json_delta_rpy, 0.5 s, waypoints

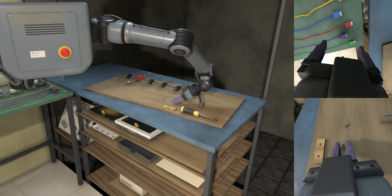R 87 -641 30, 59 53 -61, 67 -74 0, 19. L 569 12 91, 0 0 -100, 0 -100 0, 94. Base. Camera -1044 -26 568, 86 -33 -38, -36 -93 0

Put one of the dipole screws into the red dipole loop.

{"right": {"position": {"x": -0.5, "y": 0.8, "z": -1.0}, "rotation": {"roll": -0.1, "pitch": 0.3, "yaw": -0.1}, "grip": 0.03}, "left": {"position": {"x": 0.0, "y": 0.4, "z": -0.4}}, "base": {"forward": -0.3, "left": -0.2, "turn_left": 0.0}}
